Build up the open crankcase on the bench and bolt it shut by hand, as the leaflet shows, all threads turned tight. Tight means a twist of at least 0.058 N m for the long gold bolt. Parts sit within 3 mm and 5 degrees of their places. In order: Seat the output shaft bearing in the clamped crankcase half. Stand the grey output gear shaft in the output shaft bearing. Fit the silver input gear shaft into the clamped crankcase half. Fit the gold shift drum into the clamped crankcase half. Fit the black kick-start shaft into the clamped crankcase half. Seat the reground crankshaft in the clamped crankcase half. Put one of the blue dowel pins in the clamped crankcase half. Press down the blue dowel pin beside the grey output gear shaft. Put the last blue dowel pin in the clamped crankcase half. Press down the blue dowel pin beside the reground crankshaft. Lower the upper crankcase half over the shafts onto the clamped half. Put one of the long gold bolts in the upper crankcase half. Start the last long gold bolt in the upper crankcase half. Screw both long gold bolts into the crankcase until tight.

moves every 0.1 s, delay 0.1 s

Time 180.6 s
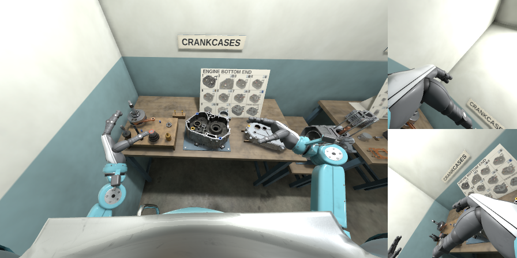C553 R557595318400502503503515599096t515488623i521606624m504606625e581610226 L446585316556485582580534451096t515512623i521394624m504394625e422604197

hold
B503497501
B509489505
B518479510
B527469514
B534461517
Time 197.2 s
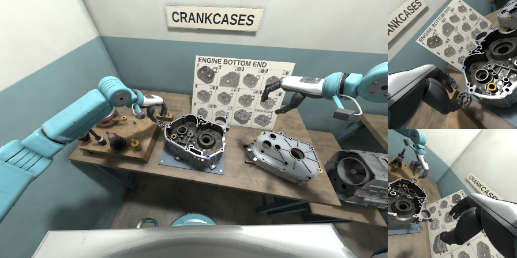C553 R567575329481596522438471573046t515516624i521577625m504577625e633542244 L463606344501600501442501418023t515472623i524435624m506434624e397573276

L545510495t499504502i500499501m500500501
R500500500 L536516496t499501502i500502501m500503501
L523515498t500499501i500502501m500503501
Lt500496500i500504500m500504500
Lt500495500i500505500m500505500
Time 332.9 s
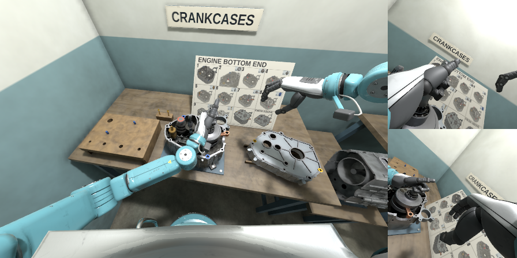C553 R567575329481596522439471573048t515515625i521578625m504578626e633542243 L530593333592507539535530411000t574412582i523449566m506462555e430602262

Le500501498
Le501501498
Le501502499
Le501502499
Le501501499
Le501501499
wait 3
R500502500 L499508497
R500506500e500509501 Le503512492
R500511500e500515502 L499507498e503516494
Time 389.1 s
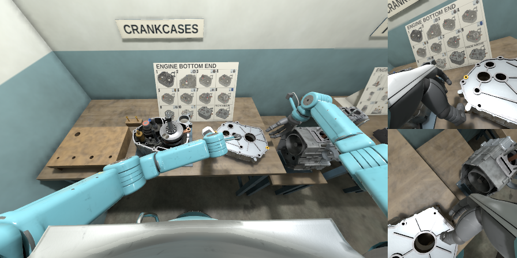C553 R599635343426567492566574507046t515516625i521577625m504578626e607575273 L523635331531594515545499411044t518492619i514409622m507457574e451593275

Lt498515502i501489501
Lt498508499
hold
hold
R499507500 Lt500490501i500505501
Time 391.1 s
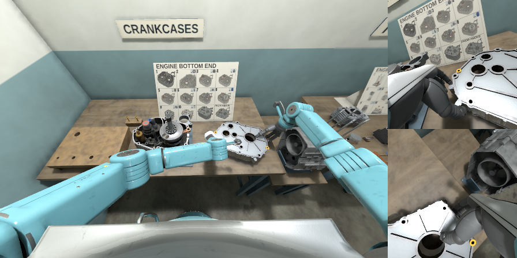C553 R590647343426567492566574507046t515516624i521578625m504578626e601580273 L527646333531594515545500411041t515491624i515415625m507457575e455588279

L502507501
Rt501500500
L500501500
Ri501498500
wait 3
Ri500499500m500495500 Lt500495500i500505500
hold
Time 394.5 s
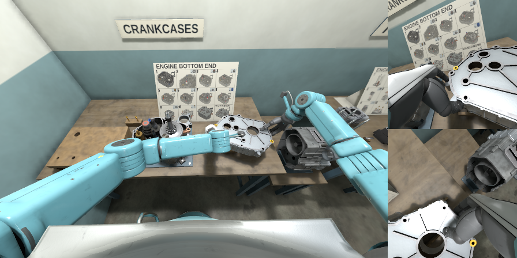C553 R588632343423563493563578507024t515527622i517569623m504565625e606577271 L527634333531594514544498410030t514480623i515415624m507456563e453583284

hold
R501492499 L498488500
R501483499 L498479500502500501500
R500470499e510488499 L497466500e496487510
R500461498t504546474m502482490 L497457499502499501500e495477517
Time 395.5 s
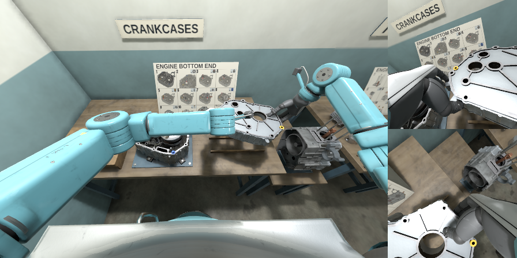C553 R585603343422563494562578508025t515527622i517569623m503564625e612569271 L523605332531594515544500410030t515480624i515415624m507456563e448567294

R471456498501498495500e505470511 L468453499e473478508
R462462498t503546475m501481490e500472514 L459459499e465480506
R455468497e494476517 L452464499e456473504
R449476497e488481519 L447473499e449476499
R446483498e482487522 L443479499e446484493
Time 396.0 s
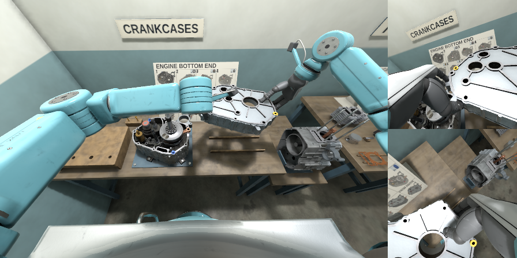C553 R569585342423563494563578509024t515527622i517569623m503565625e613556277 L507587332531594516545501411030t515480624i515415624m507456563e432555298

R444491498 L441487499e445493486
R443495498e473495524 L440491500t507450476m500499500e444495480
R443497497e471491524 L440493499e445495475
R443498497e468492524 L440494499e446494470
R443498497 L440494499e448493465
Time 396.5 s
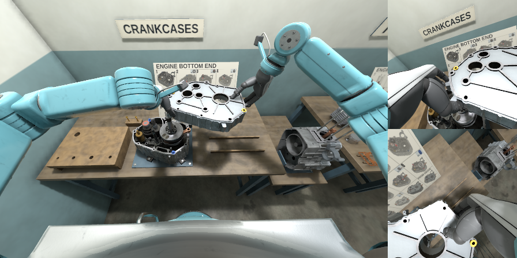C553 R536580342422563494562578509025t514527622i517569623m503565625e603552287 L475582331531594516545501411030t515480624i515415624m507455563e403551290

R443498498 L441494499
R443498498 L441494499
R443498497 L440494499
R444499497 L441495499
R446501497t502546476i503468487 L444497499
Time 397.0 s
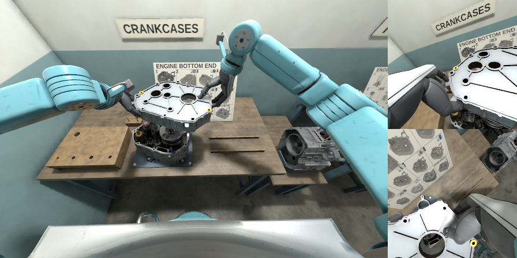C553 R510580341422563493562578508024t514527622i517569623m503564625e583552297 L448582331531594516545501411031t515480624i515415624m507455563e379548269

R456508497 L453503500
R467515497 L464511500
R480523497t501546475i500470488m502481489 L477518500
R490528498 L487522500
R497530498i499471489 L494524500
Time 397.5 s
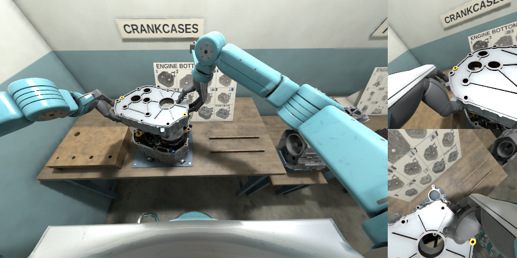C553 R489585341422563494562578508024t515527622i522569624m503565625e567554301 L427588331531594516545501411031t515480624i514415624m507455563e369546251

R500530497i497473490m500480488e496505499 L497524500
R501524497i495474491m500479488e496503499 L499518500
R501517497 L499510500501500500500
R501509498t503546476i497473490 L499503501
R501504498t503545476i497471489
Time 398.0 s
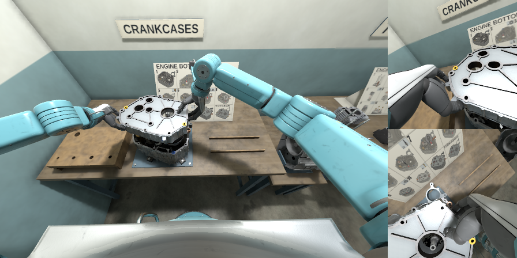C553 R488599341422562494562578507024t514528622i523569624m505565626e567560299 L426601331530594517545502411031t515481624i514416624m507455563e369550250

L498496501
hold
Rt507544477i503467487
L499495500
hold
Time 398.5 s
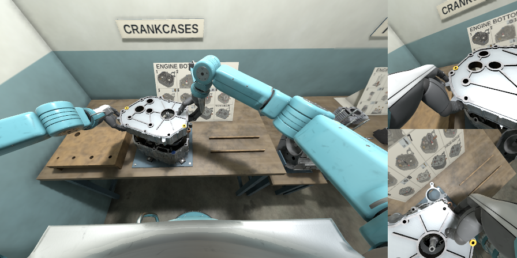C553 R488600341422563494562578508024t512528622i520569624m505565625e566560299 L426602331530594517545501411031t515481624i515416624m507455563e369550250

Ri499471488m499479487
Rt505545476i498472489
hold
Ri497473490m503480488
R501501496500498494500 L499494501500500501500
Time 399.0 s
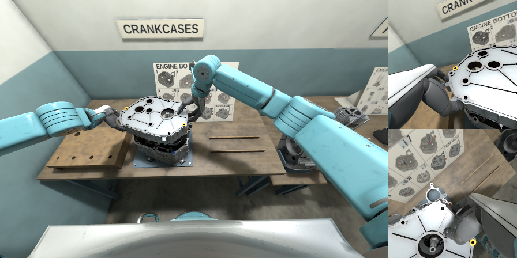C553 R488600341422562495562578508025t513527622i522568624m501565625e567560299 L426602330531594516545501411031t515481624i514416624m507455563e369550250

R501501495i499471489 L499494500500501501500
R501501495499499494500 L499495500500501500500
R502501495499499495500 L499496499500501500500
R501501496
L499495500
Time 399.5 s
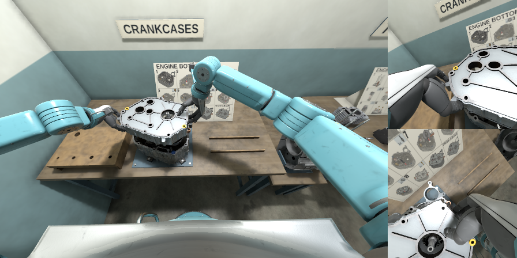C553 R488600340422562493562578506024t513527622i520569624m503565625e567561299 L426602330531594514543499410031t515481624i515416624m507455563e369550250

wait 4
Rt506545477i500470488m502479487
hold
hold
R501504498i498472489 L500499499
R502508498 L500503499
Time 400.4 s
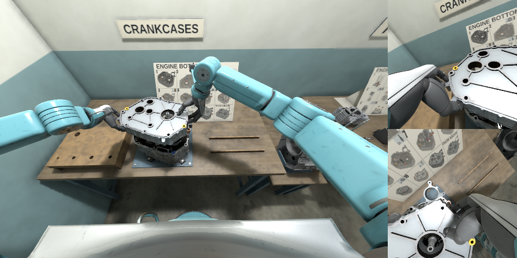C553 R488600340422562493562578505025t514527622i522568624m503565625e567561299 L426602330530594514543499410031t515481624i514416624m507455563e369550250

R502511499 L500507499
R501513499 L500509500
R501517499 L499512500
R501519498 L499515500
R501520498 L499516500e503505503
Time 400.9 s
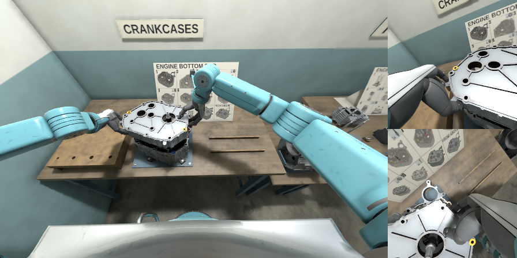C553 R488606340422562493562578505024t514527622i522568624m503565625e567564298 L426608330531594514543499410031t515481624i514416624m507455563e369552251

R501520499 L499515499e502504502
R501516499m502478486 L499511499e502503502
R501511498 L499507499e503504502
R501506498 L499501500e501502500
R501503499 L499498499e502501501
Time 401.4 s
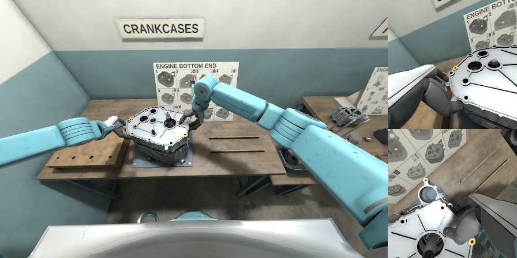C553 R488615340422562493562578505024t515527622i522568624m506565625e566568296 L426617330530594514544500410031t515481624i514416624m507455563e370555251

R501501499 L499496500e501499501
Le500499500
Rt505545477m499477486
hold
hold
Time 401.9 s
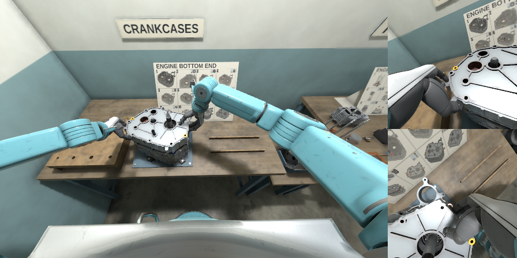C553 R488616340422562493562578505024t515527622i522568624m505565625e566568296 L426618330530594514544500410031t515481624i514416624m507455563e371555251

Ri499471489m504479487
R501500498501498494500
hold
Rm497477485
R501501499502499495500 L499495499502499501500
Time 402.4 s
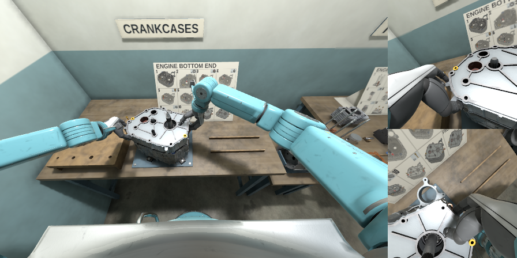C553 R488616340422563493562578506024t514527622i520569624m509564625e566568296 L426618330531594514543499410031t515481624i515416624m507455563e371555251

R501502499504499496500 L499495499503499502500
R501502499 L500495499503499502500
R501501499t508545477i502469488 L500497499
R501502499 L499498499
R501503499 L499498499
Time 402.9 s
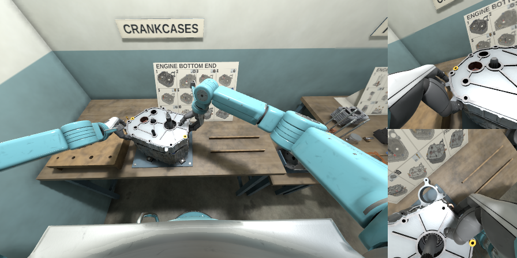C553 R488617340421562494561579509024t513527622i518569624m506564625e567569295 L426618330529594517544502410031t515481624i515415624m507455563e371556251

R501502499t508543479i504470489m499479487 L499498499
R501503499t507538484i504475491m499482488 L499499499
R501505498t509539483i506473490m502483489 L499500499
Rt510545478i505471488m505483490 L500499499
R501502498t508547476i500471489m503480488
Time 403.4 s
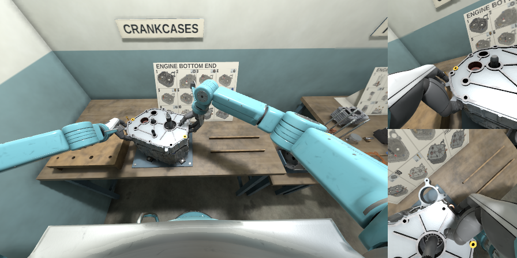C553 R488618340421562495561579509025t514526622i520568624m502564625e567570295 L426620330529594516544502410031t515480624i515415624m507455563e371556251

Rt505547476i497474490m500478486 Lt507449475i510561473
Ri496475491
Rm497477485 L499496501501500500500
Ri497473490m495476484 L499496500
hold
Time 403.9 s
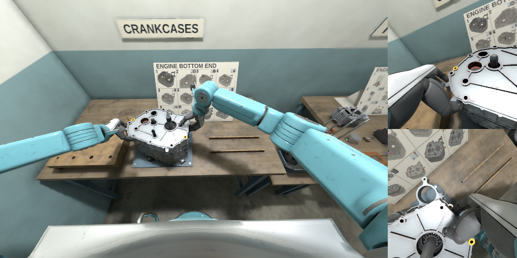C553 R488619339421562494561579508024t516527622i522568624m510564625e567570295 L426620330529594517544502410031t515481624i514415624m507455563e371557251

Ri500471489m499478486
Rt509546476i502470488m502479487
Ri499471489m503480488
R500501500i496474490m502479487 L499496501
R501503500i499472489m500477485 L499499500
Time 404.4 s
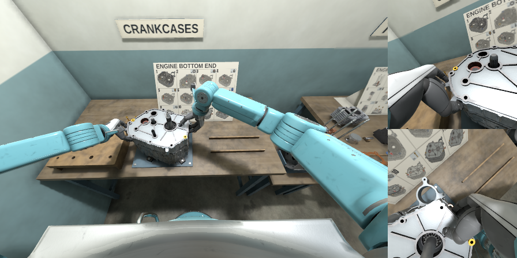C553 R488619340421561495561579508025t516527622i521568624m505565625e567570295 L426620330529594517544502410031t515480624i514415624m507455563e371557251

R501504499t507543478m499478486 L499499499
R501504499t507544479i500473490 L499499500
R501503499t507546476i499472489 L499499500
Ri498473490m496477485
Ri496474491m495477485
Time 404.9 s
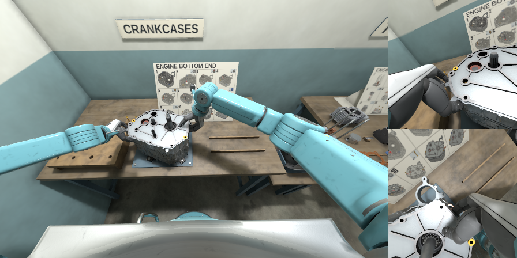C553 R488620339421562494561579508025t517526623i524568624m510564624e567571295 L426622330529594517544502410031t515480624i514415624m507455563e371557252

R500503503i495476491
Rt505549473i496472487m498487494
Lt507449472i511562471
hold
hold
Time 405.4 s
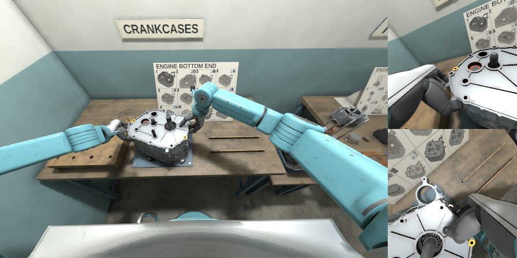C553 R488620340421561494561579508018t516528622i523563623m504560623e567571295 L426622330529594517544503410026t515477623i514418623m507455563e371557252

Rt504537483i497481493m501491495 L499502501t505460483i508550483
Rt501511497i498493498m500497498 L499502501t501486497i502518499
Rt500497501i500499500m500501500 Lt500501500i500499500
Rt500496501i501500500 Lt500501499i500497499
Rt500498500i501501499m500501499 Lt500500499i500497499
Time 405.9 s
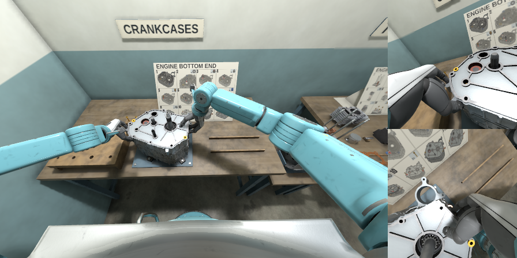C553 R488620340423563494563577508022t516526622i523565624m504562625e566570295 L426622331529594518544503410029t515480624i514417624m507455563e371558252

Rt501500500i501501500m500501499 Lt500500499i500498500
Rt500497500i500505500m499507499 Lt500505500i500495500m500501502
Rt500495501i499511501m499511500 Lt500513501i501492501m500501505
Rt499496501i499513501m500512500 Lt500514501i501492501m500501506
Rt499498502i497510502m500507501 Lt500508501i501497502m500500506
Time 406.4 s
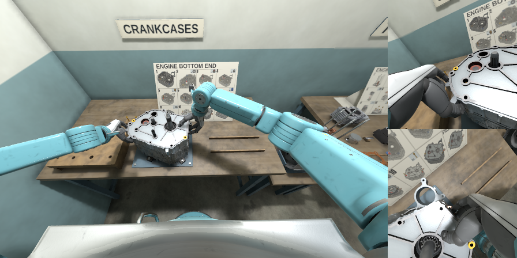C553 R489621340424565495565576509040t516518623i523574624m504572624e566570296 L426622331529594518544503410042t515489624i514409624m507456566e371558252

R499500499i498501501m500501501 L500499500t500501500i501503501m500500506
R503499499t500500502 L499493499t500498500i501505500m500501505
R509497500t499501501i499500500m500498500 L496486498t500498500i500504500
R515495501e515495500 L494481498
R519493501t499503500i500498500 L492478498i500502500
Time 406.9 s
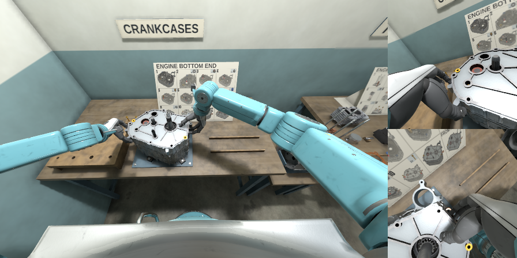C553 R491620340425566494565575509045t515517625i521577625m504575625e568570295 L425619330529594518544503410044t515493624i515411625m507457573e370556251

R520487501t500502499i500497500 L491475500i500503500
R520479501 L488474502i500503500
R520470500501498499500i500498500 L484473505
R521465499502497498500 L482473507
R520469498504493495500 L485478506i500501500
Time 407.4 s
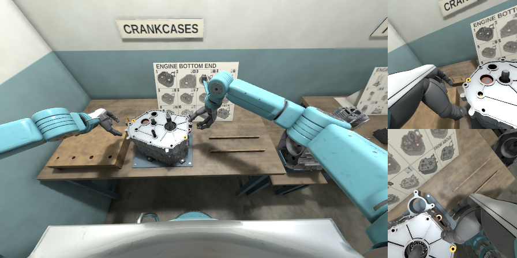C553 R501612340425566494565575510040t515520624i521575625m504574625e577566295 L419606331529594518544503410042t515492624i515414625m507457574e367549246

R519479497506490492500 L491487504
R515488496508488491500 L495494502
R513494496509487490500 L498497502
R512497496509487490500
R511498497509487490500 L500500500
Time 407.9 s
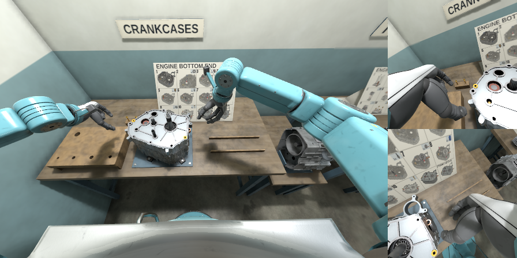C553 R512602338438578491571561534040t515520624i521574625m504574625e584559296 L415600333529594517544503410042t515492624i515415625m507457574e366546245

R510499496508487490500
R511498496508488491500e508490500
R511498496509488491500
R511498496509487490500
R511498495509487490500
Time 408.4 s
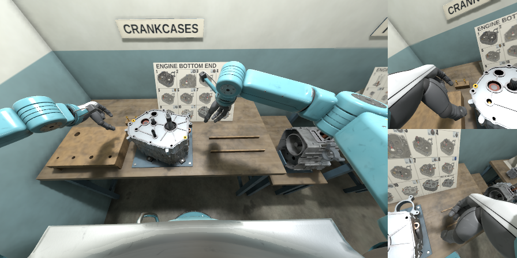C553 R518601336455589492570541559040t515520624i521574625m504574625e588554295 L415599333529594517544503410042t515492624i515415625m507457574e366546244

R511498495508488490500
R511498496508488490500
R510499495509487491500
R511499495509487491500
R511498495509488490500
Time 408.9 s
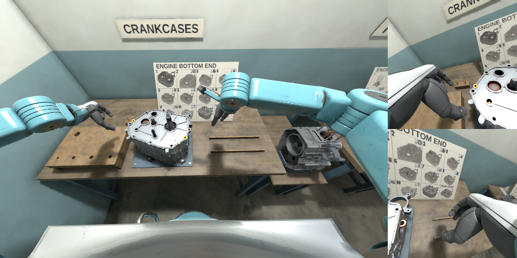C553 R525600334473596498559518579040t515520624i521574625m504574625e592551294 L415599333529594518544503410042t515492624i515415625m507457574e366546244

R511498495509488490500
R511499495508488490500
R511499495508487491500
R511499495509487491500
R511499495509488490500e510493495
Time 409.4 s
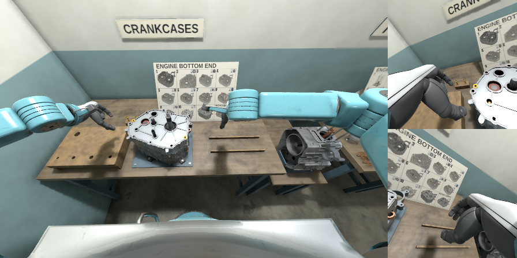C553 R530600332488599508543498590040t515520624i521574625m504574625e598549292 L415599333529594517544503410042t515492624i515415625m507457574e366546244

R511499495508488490500
R511499495508488491500
R510500495507489492500
R507500496505493494500
R504500498503496496500
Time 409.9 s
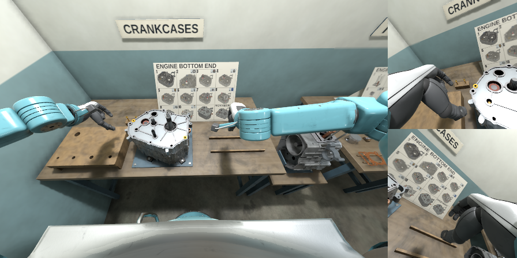C553 R537599330501597522520478595040t515520624i521574625m504574625e603547288 L415600333529594518544503410042t515492624i515415625m507457574e366546245

R502500499502498498500
hold
R500501500500499500500
hold
R500500500
